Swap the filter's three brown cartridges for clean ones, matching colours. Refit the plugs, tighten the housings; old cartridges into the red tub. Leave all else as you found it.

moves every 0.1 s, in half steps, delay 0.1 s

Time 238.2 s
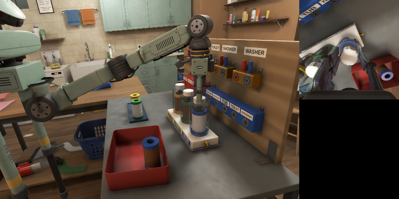C521 R541559406500600500472500404052e465531444

hold
R500500500500460500500
R500500500500420500500
R500500500500390500500
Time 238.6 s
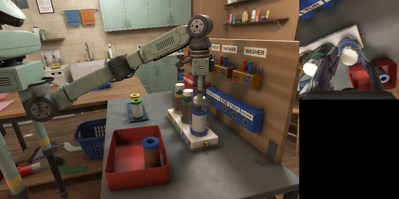C521 R541559406500600500489500401052e465531444

R500500500500380500500
R500500500500376500500
R500500500500376500500e501504502
R500500500500374500500
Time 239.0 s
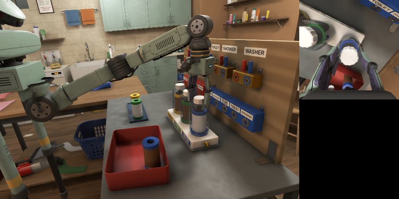C521 R541559406500600500567500426052e465531444

R500500500500374500500
R500500500500372500500
R500500500500374500500
R501500502500374500500
